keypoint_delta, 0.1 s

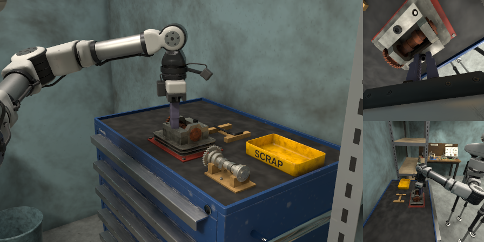R -20 320 926, 0 100 -1, 15 -1 -99, 12. Base. Camera 1357, 0 32 95, 100 1 0

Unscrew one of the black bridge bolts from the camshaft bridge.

R500499500494500485506500515 B500500500
